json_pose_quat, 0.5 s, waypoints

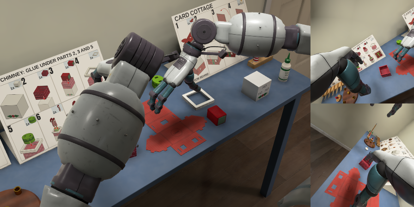R 769 -53 162, 0 0 -100, 0 100 0, 119, tips 21 -35 139, 30 151 139, 6 152 139. L 685 238 365, 9 0 -100, -100 0 -9, 89, tips 22 -3 153, 30 -112 155, 6 -113 154. Base. Camera -2 645 1021, 60 -47 -64, -61 -79 0
{"right": {"position": [0.769, -0.053, 0.162], "rotation": [0.001, -0.001, -1.000, -0.002], "gripper": 0.119, "thumb": [0.021, -0.035, 0.139], "index": [0.030, 0.151, 0.139], "middle": [0.006, 0.152, 0.139]}, "left": {"position": [0.685, 0.238, 0.365], "rotation": [0.030, -0.707, 0.706, -0.030], "gripper": 0.089, "thumb": [0.022, -0.003, 0.153], "index": [0.030, -0.112, 0.155], "middle": [0.006, -0.113, 0.154]}, "base": [0.000, 0.000, 0.000]}

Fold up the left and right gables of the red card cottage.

{"right": {"position": [0.769, -0.053, 0.052], "rotation": [-0.005, -0.001, -1.000, -0.003], "thumb": [0.022, -0.032, 0.141], "index": [0.030, 0.146, 0.143], "middle": [0.006, 0.148, 0.143]}, "left": {"position": [0.652, 0.212, 0.245], "rotation": [0.064, -0.705, 0.703, -0.068], "gripper": 0.057, "thumb": [0.021, -0.020, 0.153], "index": [0.030, -0.097, 0.155], "middle": [0.006, -0.097, 0.154]}}
